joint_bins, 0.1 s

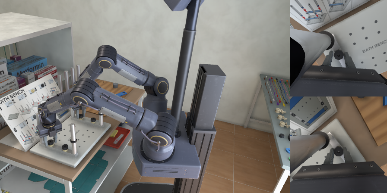R joints -30 66 -57 97 44 35 15, 509 -261 785, 8 -11 -99, -78 -62 0, 30. L joints -14 71 4 63 -26 48 -19, 606 2 784, 8 -11 -99, -78 -63 0, 37. Torso joints 503. Base. Camera 188 979 1618, -5 -88 -47, -100 1 8

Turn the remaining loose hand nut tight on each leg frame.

141 116 145 131 115 118 86 103 118 129 114 128 137 126 173 102 128 128 128 128
